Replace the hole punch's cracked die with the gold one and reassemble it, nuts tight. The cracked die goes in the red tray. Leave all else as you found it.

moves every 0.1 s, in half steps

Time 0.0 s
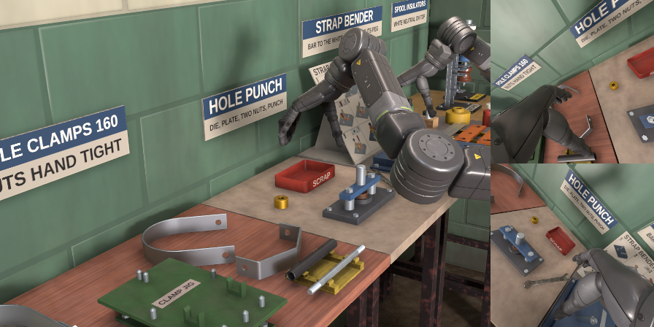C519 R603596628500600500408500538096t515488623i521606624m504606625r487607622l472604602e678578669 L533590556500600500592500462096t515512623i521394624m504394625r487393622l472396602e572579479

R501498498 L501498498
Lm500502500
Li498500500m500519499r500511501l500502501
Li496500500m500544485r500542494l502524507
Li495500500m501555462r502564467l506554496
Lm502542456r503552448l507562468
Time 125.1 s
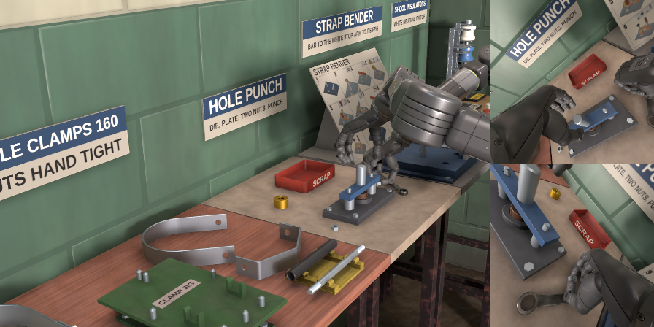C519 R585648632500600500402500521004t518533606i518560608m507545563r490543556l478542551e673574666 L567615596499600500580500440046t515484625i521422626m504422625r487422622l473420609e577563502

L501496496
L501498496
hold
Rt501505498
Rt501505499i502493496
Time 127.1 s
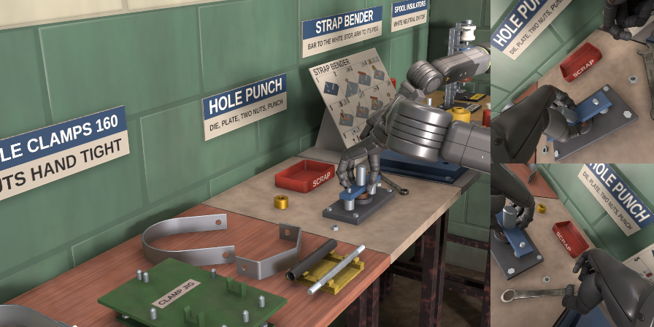C519 R588624638500600500402500521015t517526606i517568608m506544574r490541564l478539559e683567667 L567632596499600500580501440027t515475625i521433626m504432626r487433622l472432609e575571503

Lt504464484i499519493m500508496r501506498
Rr500499501 Lt504461482i499521492m500510496r501507498
R502498497r500499501
Li499522492
Rt500500501i500500501 Lt504464483
Rt500496507i500506508m499500508
Rt501483516i501520516m498508529
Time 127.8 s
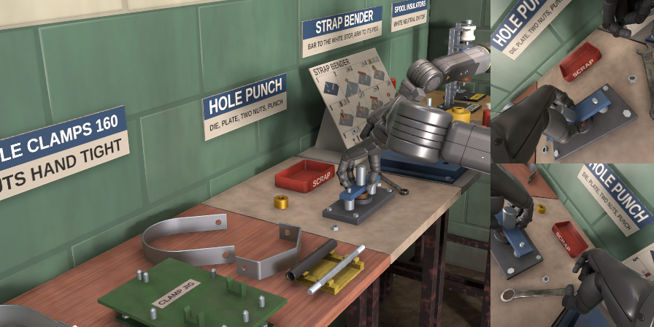C519 R588623639500600500402500521016t517526608i517569611m506543576r490540566l478539559e684567667 L567632596499600500580501440024t516472624i520433625m504432625r488433622l472434609e575571503

Rt499470516i504531514m499536546
Rt499468509i506527507m500560540
Rm501547522
Rt498491499i503505500m502528503
Rt498496499i502504499m501512499
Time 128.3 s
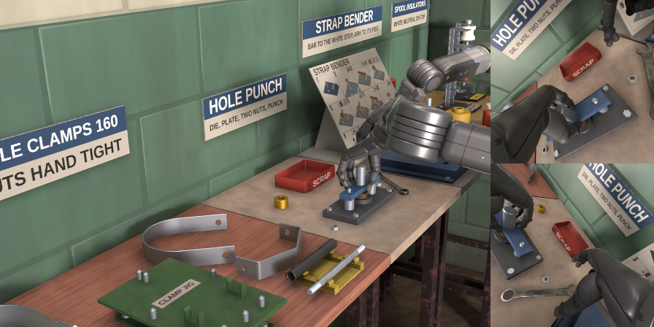C519 R588623638500600500402500521095t517491624i522603625m505597626r490540566l478539559e684567667 L567632596499600500580501440024t516472624i520433625m504432624r488433622l472434609e575571503

hold
hold
Rt500509501i500493501m500494500 L499488497t503465485i500520493m501508497r500507498
Rt500515501i500486501m500487500 L499480497t503468486i500519493
Rt500516501i500484501m500487500 L501472498t502470488i500518494m501507498
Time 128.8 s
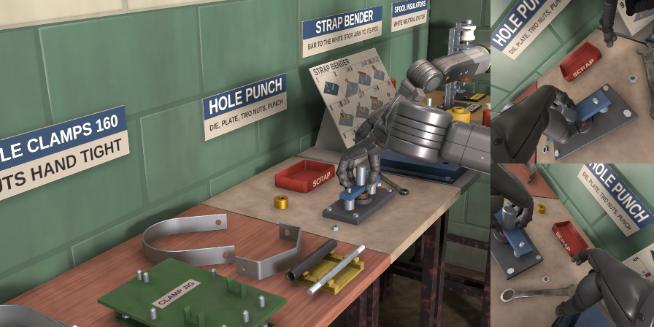C519 R588623639500600500402500521088t515496624i524598625m506600625r490540566l478539559e684567667 L567632596500600500580500440025t515472624i520433625m504432625r487433622l472434609e575571502

R502494497t500513500i500487500m500487500 L501464498t502471489i500517495r501506498
R499488490502504501500t500513500i500487500m500487500 L502464497t502472489i500516495m500506498
R493482481502506501500t500507500i500489500m500488500 L501460498t502473490i500515495
R483482463500510500500t500507500i500495500m500494500 L501458498501500498500t502475491
R476486446500516500500i500497500m500495500e445464474 L499454494t501475491m500506498r500505498
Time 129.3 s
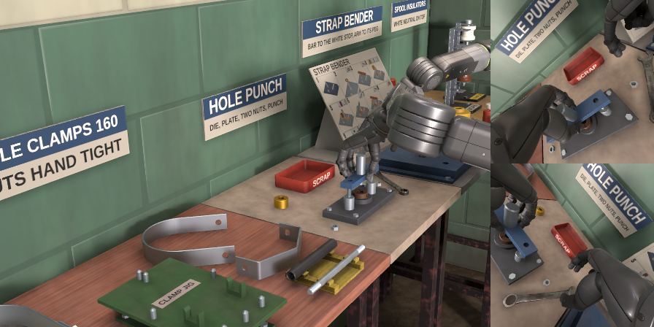C519 R586621635500600500403500525053t515513624i524579625m506581625r490540566l478539559e681564665 L567624596500600500580500440025t517472624i521432626m504432625r488433622l472434609e576568502

R468494429500522500500t500504500i500498500m500498500e426460464 L494452484t500476491
R462496416500526500500t501516498i499491499m500492499r500501498l500500498e412458452 L485448469m500505498
R457498408500530500500t500503500i500498500m500499500r499500500l501500500e401462440 L468458446
R454496401502530501500t500497500i500501500r500500501e397462428 L457470427t500473490i500516495m500506498e495494430
R457498405500530500500m500502501l500500501e403470422 L449478414e496502419
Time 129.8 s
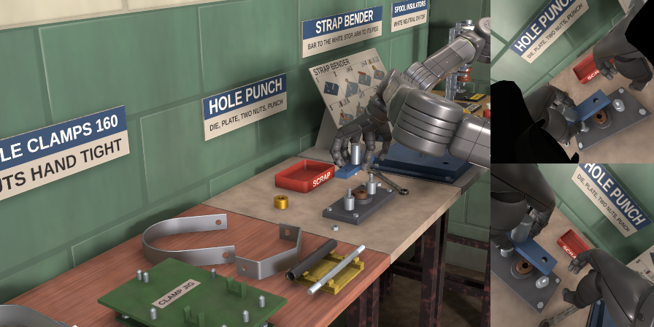C519 R576620615500600500411500546041t515521624i523575625m506577625r490540566l479539559e659554652 L561616586500600500580500440025t517472624i521432625m504432625r487433621l472434609e575565491

R460500412500528500500 L448478411t500472489i500517494e499504413
R467510426500520500500i500501500 L448480411e501512422
R475516439499514502500 L449478414e506508421
R484524459 L447480413e510510423
R490516475 L447476416
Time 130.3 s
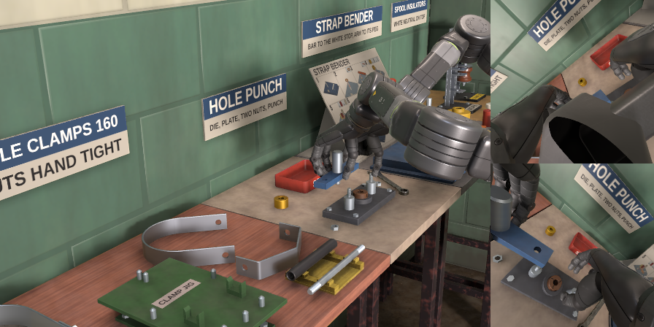C519 R568623598500600500420500560047t515516624i524578625m506578625r490540566l478539559e642551637 L548613566500600500580500440025t516472624i522432625m504432625r487433621l472434609e576567470

R499514487 L452482419
L455480426t500471489m501507498
L462482437
L469484449
L477486461
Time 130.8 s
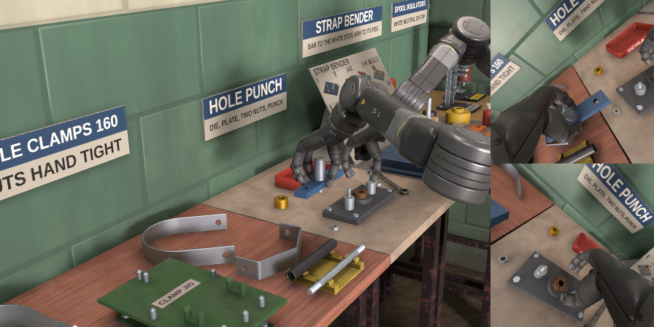C519 R567625596500600500420500560047t515516624i524578625m506578625r490540566l478539559e640552635 L536610548500600501580500440025t516472624i522433625m504432625r487433621l472434609e579571456

L484486473e507498485
L494490487499500502500t500472490
L501490496
hold
hold
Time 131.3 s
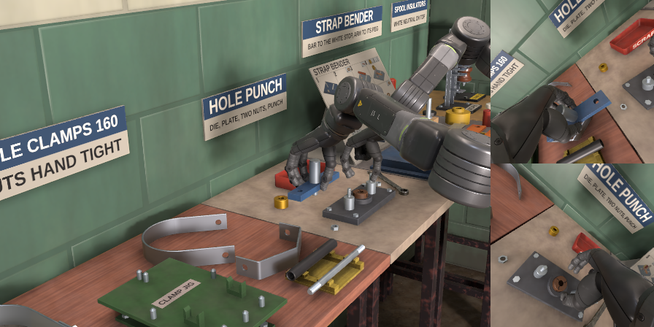C519 R567625596500600500420500560047t515516624i524578625m506578625r490540566l478539559e640552636 L533609542500600500580500440025t516473624i522433625m504432625r487433621l472434609e580571454

hold
hold
L504490505t500473490i499515495m500506498
R503496502 L506490506
hold
hold
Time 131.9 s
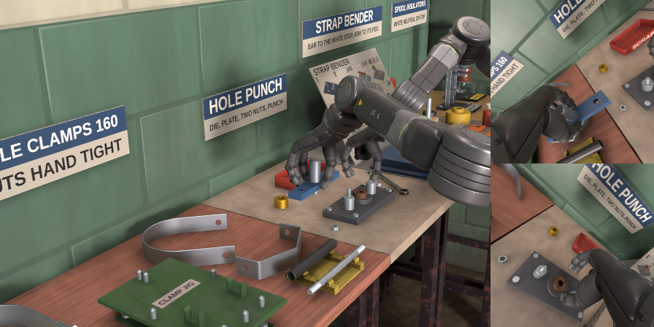C519 R567625596500600500420500560047t515516624i524578625m506578625r490540566l478539559e641552636 L533609543500600500580500440025t516473624i522433625m504432625r487433621l472434609e580570455

hold
R502510501
R502524501
R503534502
R503534502
R504528501
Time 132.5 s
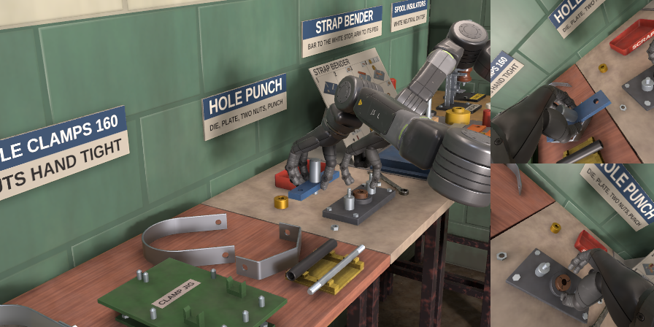C519 R567631596500600500420500560047t515516624i524578625m506578625r490540566l478539559e639555636 L533609543500600500580500440025t516473624i522433625m504432625r487433621l472434609e580570455

R503522499
R503516499
R503514502
R503508502
hold
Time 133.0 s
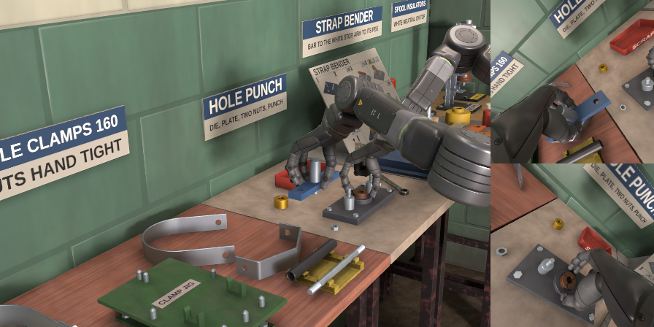C519 R567636596500600500420500560047t515516624i524578625m506578625r490540566l478539559e637557636 L533609543500600500580500440025t516473624i522433625m504432625r487433621l472434609e580570455

hold
Rt500503500i500498500m500497500
Rt500508500i500492500m500491500
Rt500512500i500489500m500489500
Rt500503500i500499500m500499499r500500499
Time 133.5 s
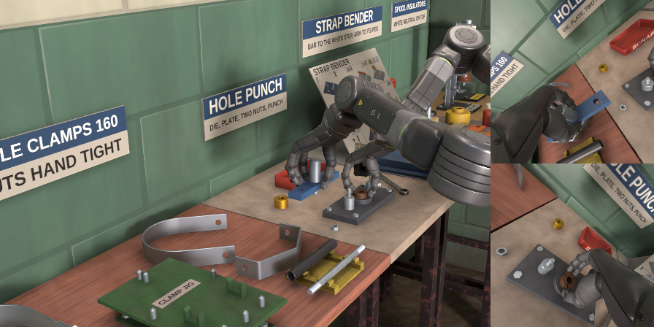C519 R567636596500600500420500560032t515523624i524570625m506569626r490540566l478539559e637557636 L533609543500600500580500440025t516473624i522433625m504432625r487433621l472434609e580570455

Rt501509498i500497499m500497498r500500498l501500499
Rt502516496i499494498m500494497r500500497l501500497
Rt502520494i499490498m500491497r500500497
R503492499t501518495r500500497
R503486499t501519495i499490498m500491498r500500497l500500498
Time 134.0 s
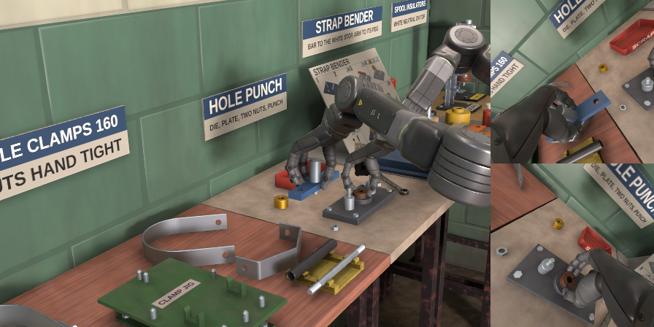C519 R567636596500600500420500560029t515526623i524571625m506569624r491540562l479539556e637557636 L533609543500600500580500440025t516473624i522433625m504432625r487433621l472434609e580571455

R502480501r500500497l500500498
R503480502r500500497l500501498
R503478502r500500497l500501498
R504476501
R503466499m499490497r499501498l500501498
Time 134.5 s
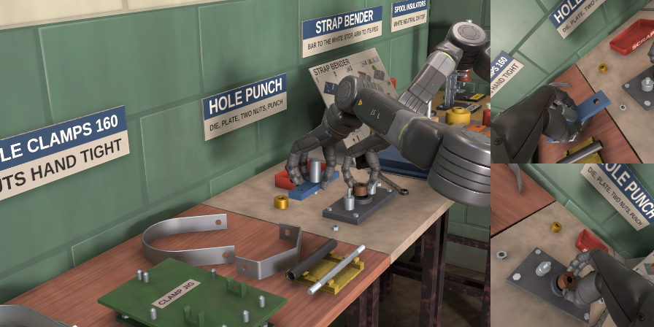C519 R567631596500600500420500560029t515526624i524570625m506569625r491540558l479541553e639555636 L533609543500600500580500440025t516473624i522433625m504432625r487433621l472434609e580570455

R503458499
R503458502
R503466502r500501499l500501499
R503478502
hold
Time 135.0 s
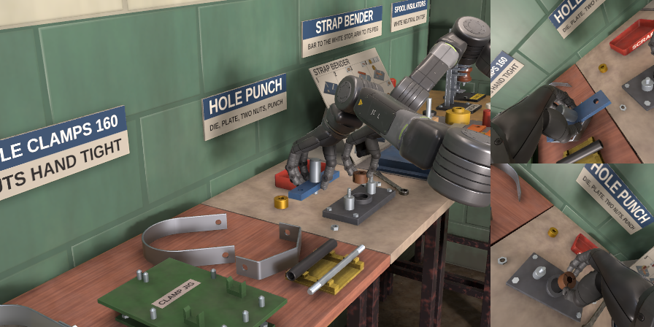C519 R567623596500600500420500560029t515526624i524570625m505569625r490541557l478542552e641552636 L533609543500600500580500440025t516473624i522433625m504432625r487433621l472434609e580570454

Rr500501499l500500499
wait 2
R492496512
R482496524500502500500
R469498540500504500500
R460498550
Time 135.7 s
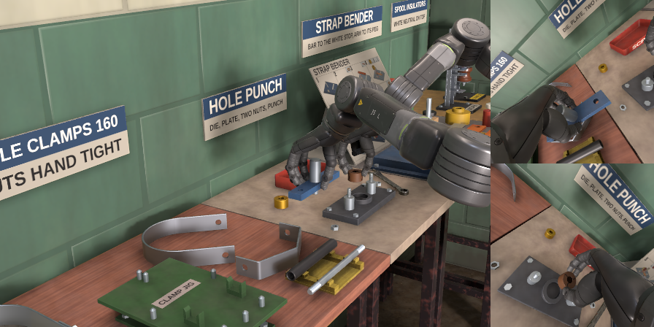C519 R564623599500600500421500561029t515526624i524570625m505569625r490542556l478542551e640554637 L533609543500600500580500440025t516473624i522433625m504432625r487433621l472434609e580570455

R449496564502504501500
R439496575502506501500
R433496581499506502500e481526497
R432496582499506502500
R431494584 Li499516495r501506498
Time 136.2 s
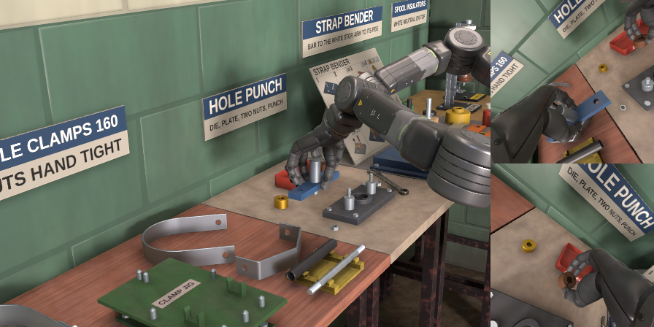C519 R549624617501600500423501564029t515526624i524570625m505569625r490542556l478542551e637560638 L533609543500600500580500440025t516473624i522433625m504432625r487433621l472434609e580571455

R434496579502506501500
R444500568
R454504556501504503500
R470512538
R487518520
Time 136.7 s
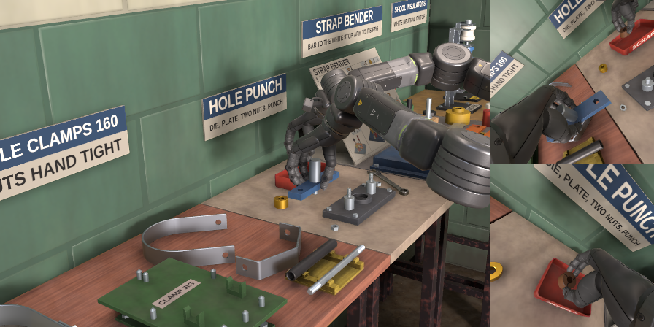C519 R534625634500600500426500567029t515526624i524570625m505569625r490542556l478542551e630568634 L533609543500600500580500440025t516473624i521433625m504432625r488433621l472434609e580571454

R497514508
hold
hold
R504496501500502500500
hold
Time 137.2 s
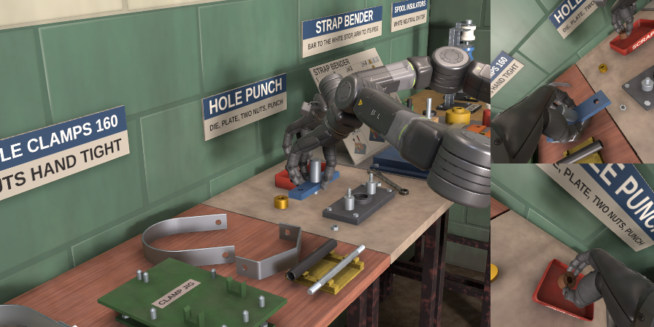C519 R533627636500600500426500568029t515526624i524570625m505569625r490542556l478542551e630570634 L533609543500600500580500440025t516473624i521433625m504432625r488433621l472434609e580571454

hold
R503510499
R503524499
R504538501
R504540501
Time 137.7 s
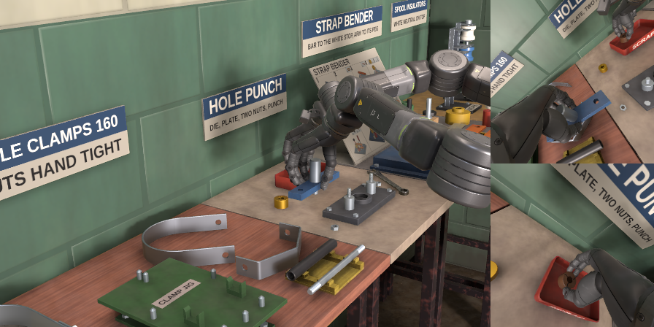C519 R533633636500600500426500568029t515526624i524570625m505569625r490542556l478542551e629572634 L533609543500600500580500440025t516473624i521433625m504432625r488433621l472434609e580571454

R504534501t501518495i498490498m501490496r500501500
R504524501
R504516501
R504512501
hold
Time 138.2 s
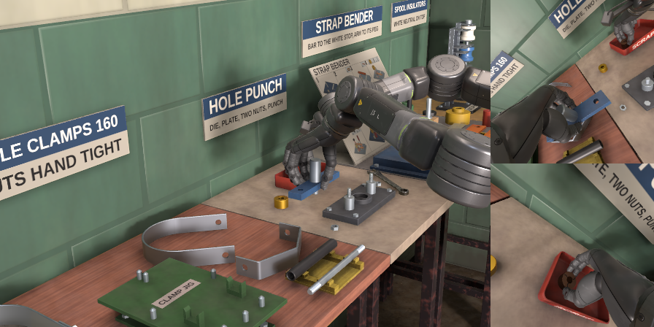C519 R533639636500600500426500568029t515525624i523570625m507569625r490543556l478542551e628575635 L533609543500600500580500440025t516473624i521433625m504432625r488433621l472434609e580571454

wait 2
Rt501510498i499495499m500495498
Rt500501500i500500501m500499500
R503496502t500499500i500501500m500501500
R503492502t500499500i500502500m500502500
R504484501t500498500i500502500m500502500
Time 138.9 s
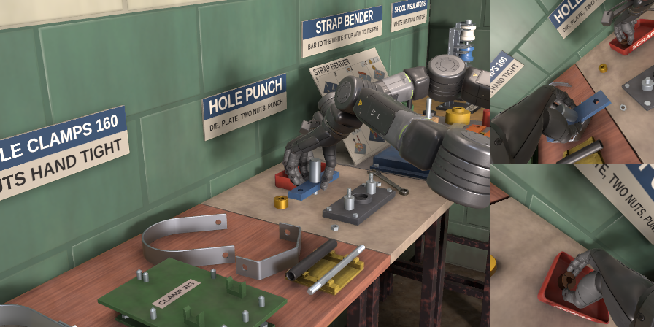C519 R533639636500600500426500568033t515523624i523572625m507571625r490543556l478542551e628575635 L533609543500600500580500440025t516473624i521433625m504432625r488433621l472434609e580571454

R503472499t500498500i500503500m500503500
R504456498t500493500i500506500m500506500r500499504l501499503
R501446491500498500500i500505500m500506500l500499503
R489452469500494500500r500498507l501498506
R478468443500492500500l500499503
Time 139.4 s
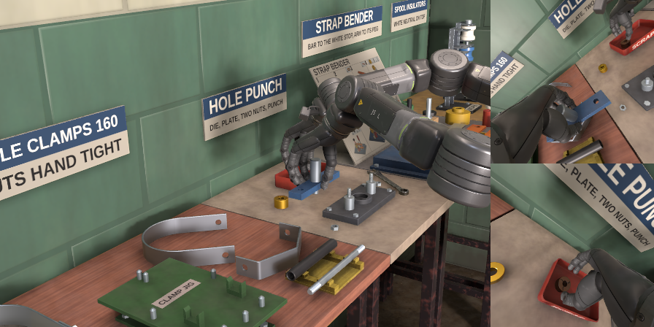C519 R531629632500600500425500566046t515516624i524578626m507577625r490541562l478540555e628571633 L533608543500600500580500440025t516473624i521433625m504432625r488433621l472434609e580571454

R468484417500488500500r500501503l500500503
R462492404500486500500r500500502l500500502
R462498401500486500500r500500502
R466498406499488502500r500499502
R471498419499488502500l500500501
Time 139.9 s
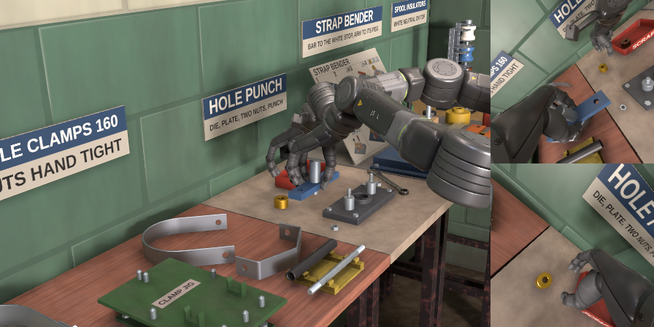C519 R522628610501600500418500558047t515516624i524578626m507577625r490541565l478540558e619574617 L533609543500600500580500440025t516473624i521433625m504432625r488433621l472434609e580571454

R478500438499490502500e477532444
R487508461500494500500e483536460
R496512481r500500501l501499501e491530477
R502510494
hold
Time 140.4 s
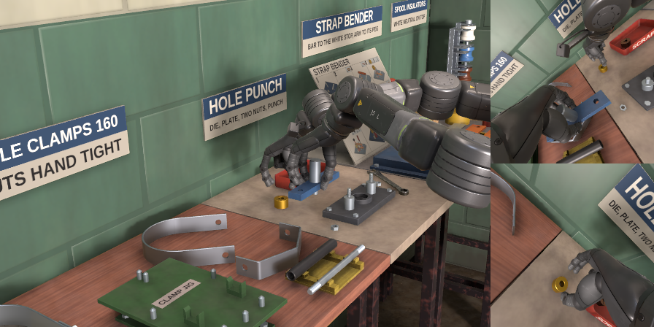C519 R518630601501600500416501554047t515516624i524578626m507577625r490541566l479539559e616580609 L533609543500600500580500440025t516473624i521433625m504432625r488433621l472434609e580571455

R504496501
hold
hold
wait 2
R506510502
R506522502
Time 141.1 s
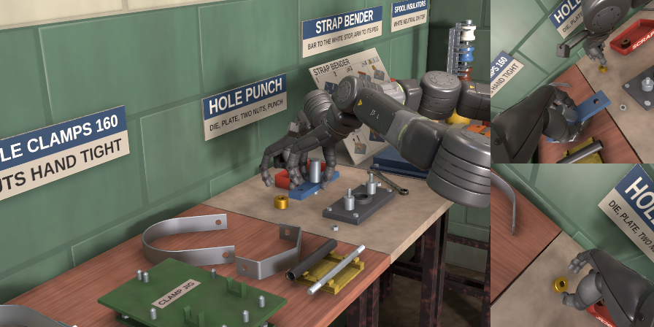C519 R518631601501600500416500554047t515516624i524578626m507577625r490541566l479539559e616580609 L533609543500600500580500440025t516473624i521433625m504432625r488433621l472434609e580571455

R508530503e500528507
R508530503e499534509
R506526502e499532504
R505520503e498524499
R504512501e499518497
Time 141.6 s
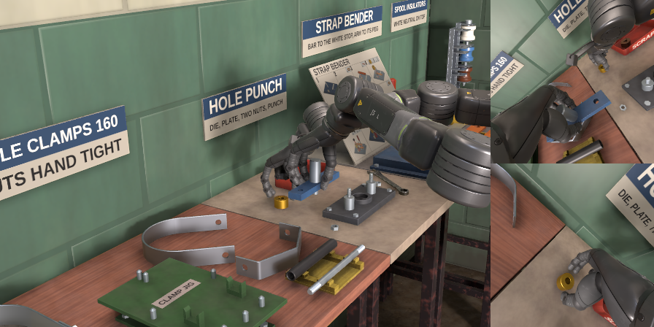C519 R518638601501600500416500554047t515516624i524578626m507577625r490541566l479539560e616586611 L533609543500600500580500440025t516473624i521433625m504432625r488433621l472434609e580571455

R504512501e499520497
R504506501e501512496
hold
hold
Rt500503500i500497500m500498500
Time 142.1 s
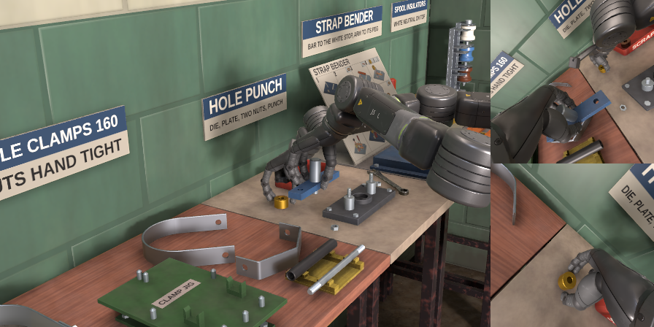C519 R518640601500600500416500554047t515516624i524578626m507577625r490541566l479539560e616588611 L533609543500600500580500440025t516473624i521433625m504432625r488433621l472434609e580571455

Rt500508500i500491500m500492500
Rt500505500i500494500m500495500
Rt501506499i500497499r500500499l500500499
Rt501514497i499494498m499495498r500500497l500500498
Rt502521495i499490497m499491497l501500497
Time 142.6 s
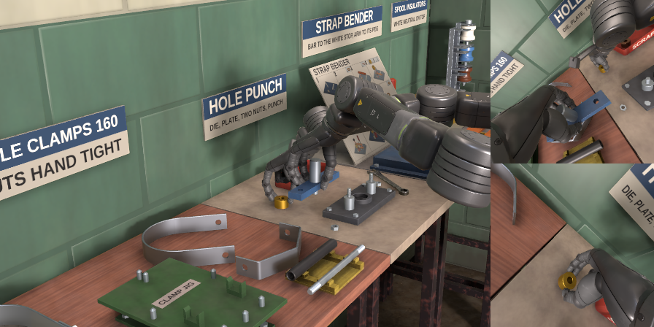C519 R518640601501600500416500554032t515524624i523571625m507571625r490540565l479539559e616588611 L533609543500600500580500440025t516473624i521433625m504432625r488433621l472434609e580571455

Rt501516496i499491498m499493498r500500497 Li499515495m500507497r501505498
R504490501i499490498m500493498r500500497l501501497
R504486501t501515496
R504480501m500493498r500500497l500500498
R504480501t501516496i499490498r500500497l500500498 Lt501472489i499516495r500504499
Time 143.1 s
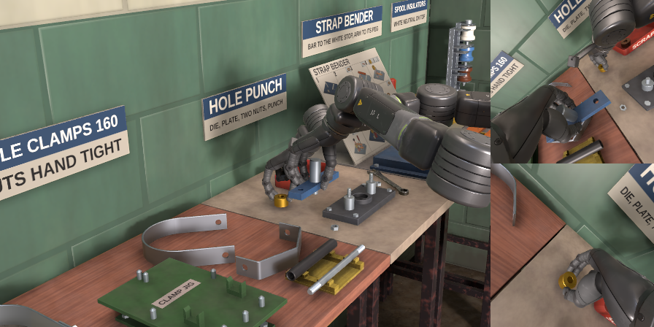C519 R518639601501600500416501554029t515526624i524570625m506570624r491540561l479540555e616587611 L533609543500600500580500440025t516473624i521433625m504433624r488433621l472434609e580571455

R504478501t502517496m500493498l500500498
R504476501t502518495i499489498m500492498r499501497l500501498
R504472501l500501498
R504472501
R506480502
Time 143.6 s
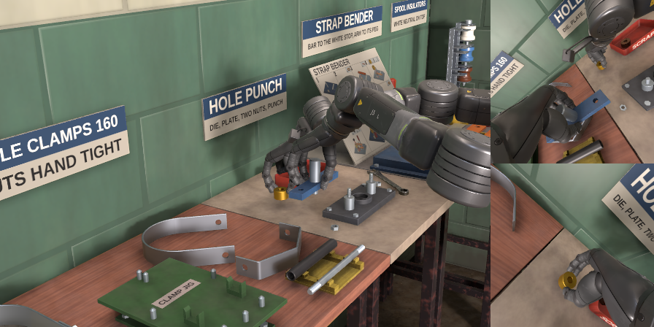C519 R518634601501600500416500554029t515526624i524570625m506570625r490541557l479541552e616585611 L533609543500600500580500440025t516472624i520432625m504432625r488433621l472434609e580571455

Rr500501499l500501499
hold
hold
R509482501r500502499
R516468501
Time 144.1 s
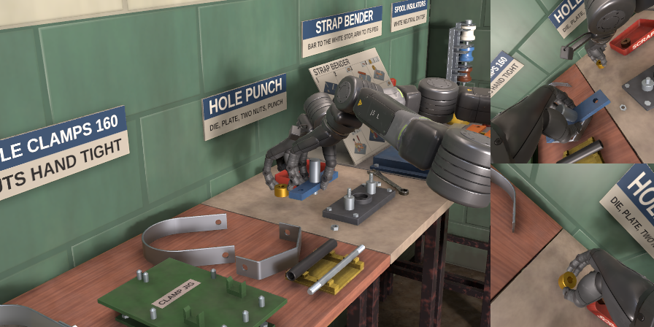C519 R519631601501600500416500554029t515526624i524570625m506570625r490543556l478542551e616584611 L533609543500600500580500440025t516472624i520432625m504432625r488433621l472434609e580571455

R524448499
R537440498 Lt500472489i500517495
R558440495499502502500
R583452494500504500500
R605470492500506500500
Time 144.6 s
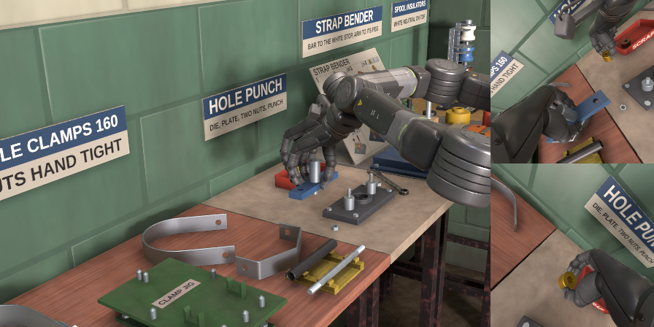C519 R532619600500600500417500555029t515526624i524570625m506570625r490543556l478542551e622575623 L533609543500600500580500440025t516472624i520432625m504432625r488433621l472434609e580571454

R613486492
R616496490498504499500
R612498489499506497500
R605500489 Lt499473490
R589502491501504498500
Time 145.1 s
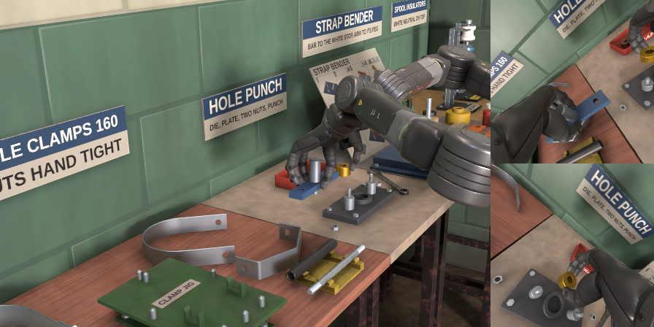C519 R557619597500600500419500559029t515526624i524570625m506570625r490543556l478542551e634569639 L533609543500600500580500440025t516472624i520432625m504432625r488433621l472434609e580571454

R568512494
R547524497498502499500
R527536499498502499500
R514542500
R507540500
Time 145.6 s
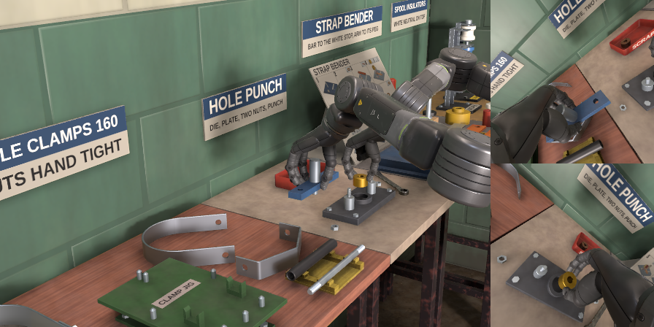C519 R567627596500600500420500560029t515526624i524570625m506570625r490543556l478542551e637571644 L533609543500600500580500440025t515472624i520432625m504432625r488433621l472434609e580571455

R504532501
R503518499
hold
hold
R503496502
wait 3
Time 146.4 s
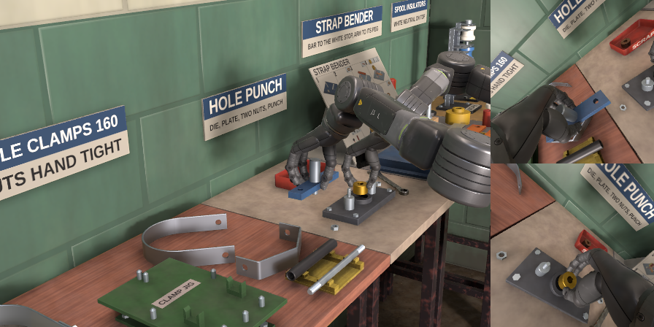C519 R567631596500600500420500560029t515526624i524570625m506570625r490543556l478542551e636574644 L533609543500600500580500440025t515472624i520432625m504432625r488433621l472434609e580571454

R503502499
R503506499
R504508501
R503506502
R503504502
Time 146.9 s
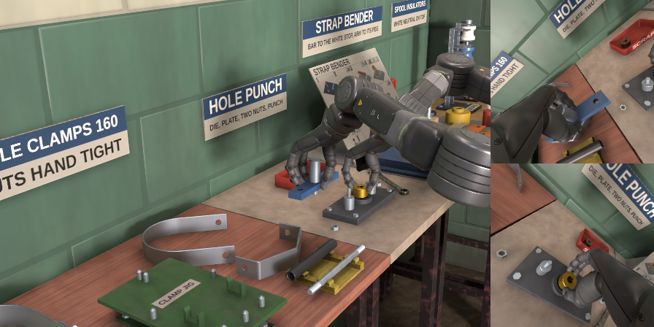C519 R567633596500600500420500560029t515526624i524570625m506570625r490543556l478542551e636575644 L533609543500600500580500440025t515472624i520432625m504432625r488433621l472434609e580571454

R503504499
R503502499
R504504501
R503500502
hold
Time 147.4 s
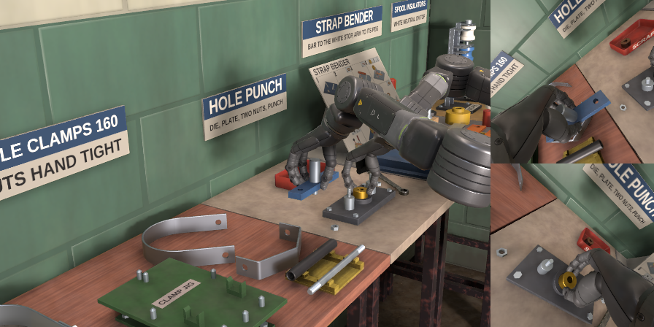C519 R567634596500600500420500560029t515526624i524570625m506570625r490543556l478542551e636576644 L533609543500600500580500440025t515472624i520432625m504432625r488433621l472434609e580571454

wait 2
R502500501i498488497
R503504502
R504506501
R504504501
hold
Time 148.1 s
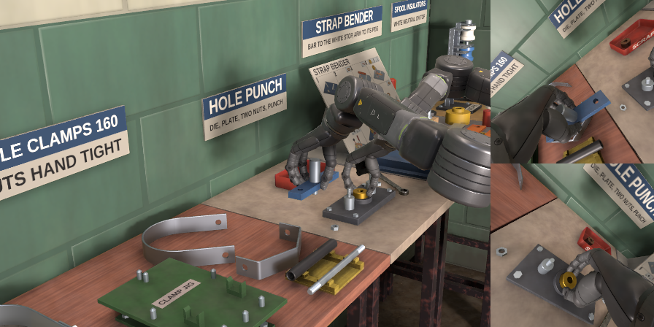C519 R567636596500600500420500560029t515526624i524570625m506569625r490543556l478542551e635576644 L533609543500600500580500440025t515472624i520432625m504432625r488433621l472434609e580571454

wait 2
Rt501509498i499494499m500496499
Rt500499500i500499500m500499500
R503494502i500501500m500501500
R502490501t500499500i500502500m500502500 L505492503
R503482502t500499500i500502500m500503500 L510494511
